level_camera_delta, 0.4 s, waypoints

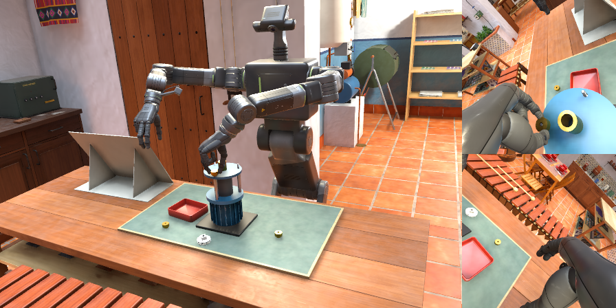R -322 403 1350, 0 100 0, -33 0 -94, 85, tips 15 -3 124, 24 96 126, 6 97 125, -10 40 66, -22 39 59. L -88 450 1133, 1 100 0, 100 -1 -5, 9, tips 13 -29 124, 16 -62 125, 6 -45 63, -10 -43 56, -22 -42 51. Base. Camera 1519, -2 33 94, 100 7 0

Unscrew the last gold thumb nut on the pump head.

R500500500500500500466t500520500i500484500m500481500r500500500l500500500 L500500500500428500491t504483495i503516495m500500500r500500500l500500500 B500500500
